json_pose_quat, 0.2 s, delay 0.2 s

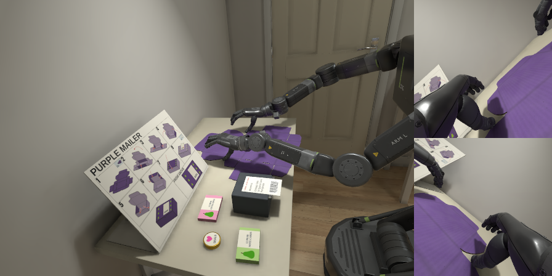R 699 -127 860, 60 15 -79, 77 18 61, 71, tips 15 5 124, 21 92 126, 4 92 125, -12 93 122, -27 90 109. L 740 124 860, 62 -7 -78, -74 26 -62, 71, tips 15 -5 125, 21 -92 126, 4 -92 125, -12 -92 122, -28 -94 108. Base. Camera 409 942 1382, 37 -81 -45, -93 -34 -14
{"right": {"position": [0.699, -0.127, 0.860], "rotation": [0.198, 0.585, 0.743, 0.257], "gripper": 0.071, "thumb": [0.015, 0.005, 0.124], "index": [0.021, 0.092, 0.126], "middle": [0.004, 0.092, 0.125], "ring": [-0.012, 0.093, 0.122], "little": [-0.027, 0.090, 0.109]}, "left": {"position": [0.740, 0.124, 0.860], "rotation": [0.243, -0.561, 0.757, -0.229], "gripper": 0.071, "thumb": [0.015, -0.005, 0.125], "index": [0.021, -0.092, 0.126], "middle": [0.004, -0.092, 0.125], "ring": [-0.012, -0.092, 0.122], "little": [-0.028, -0.094, 0.108]}, "base": [0.000, 0.000, 0.000]}

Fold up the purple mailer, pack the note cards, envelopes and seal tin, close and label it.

{"right": {"position": [0.653, -0.123, 0.856], "rotation": [0.186, 0.558, 0.765, 0.264], "gripper": 0.083, "thumb": [0.016, -0.007, 0.123], "little": [-0.027, 0.094, 0.108]}, "left": {"position": [0.684, 0.130, 0.857], "rotation": [0.247, -0.587, 0.739, -0.220], "gripper": 0.083, "thumb": [0.017, 0.006, 0.124]}}
